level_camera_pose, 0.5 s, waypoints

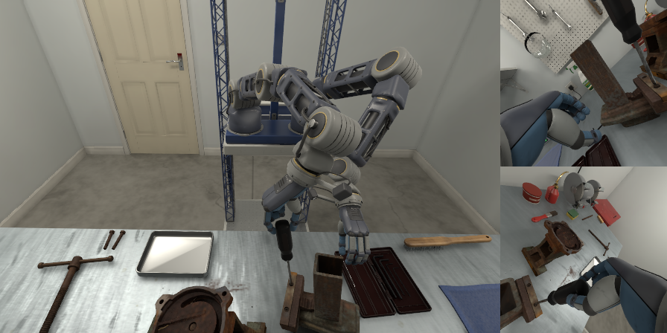R 68 405 365, 16 98 -7, -98 16 -8, 14, tips 14 21 104, 13 58 105, 5 38 53, -9 36 47. L 237 536 396, -8 90 -42, -8 42 91, 30, tips 13 -18 105, 18 -61 105, 3 -60 105, -10 -61 102. Camera 667, 0 57 82, 100 0 0
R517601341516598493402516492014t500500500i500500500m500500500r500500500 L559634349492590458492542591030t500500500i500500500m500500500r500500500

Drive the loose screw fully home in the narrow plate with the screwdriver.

R517600341518598493415512449000t503533486i505467484 Lt500501500i500500501
